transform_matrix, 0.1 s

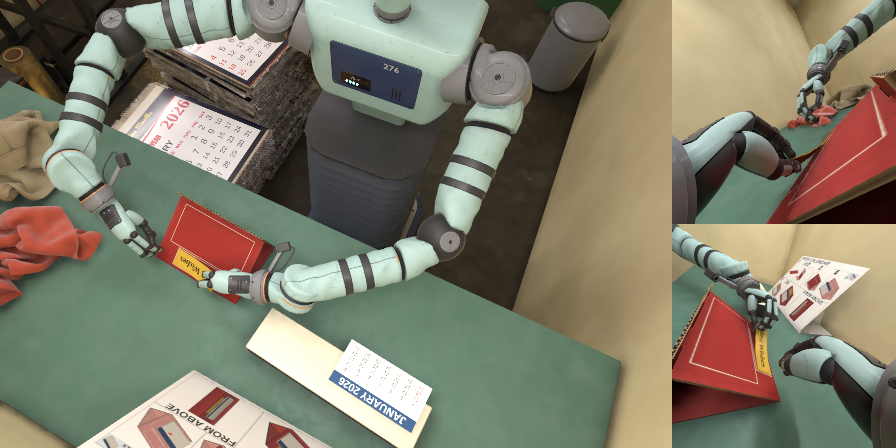R 549 -298 60, -22 38 -90, 72 69 12, 0, tips 19 64 85, 18 68 105, 4 62 105. L 572 -158 46, -4 -71 -70, -54 61 -58, 0, tips 12 -25 105, 17 -36 99, 4 -37 98. Base. Camera 749 175 904, -41 -15 -90, -40 92 2
right matrix: -0.663 0.716 -0.219 0.549 0.618 0.689 0.379 -0.298 0.422 0.116 -0.899 0.060; gripper: 0.000; thumb: 0.019 0.064 0.085; index: 0.018 0.068 0.105; middle: 0.004 0.062 0.105
left matrix: -0.838 -0.544 -0.044 0.572 -0.356 0.606 -0.711 -0.158 0.414 -0.580 -0.702 0.046; gripper: 0.000; thumb: 0.012 -0.025 0.105; index: 0.017 -0.036 0.099; middle: 0.004 -0.037 0.098
base: 0.000 0.000 0.000

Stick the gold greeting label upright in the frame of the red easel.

right matrix: -0.663 0.716 -0.219 0.548 0.618 0.689 0.379 -0.298 0.422 0.116 -0.899 0.060; thumb: 0.018 0.066 0.083; index: 0.018 0.065 0.105
left matrix: -0.838 -0.544 -0.045 0.572 -0.355 0.607 -0.711 -0.158 0.414 -0.580 -0.702 0.045; thumb: 0.013 -0.026 0.105; middle: 0.004 -0.038 0.097
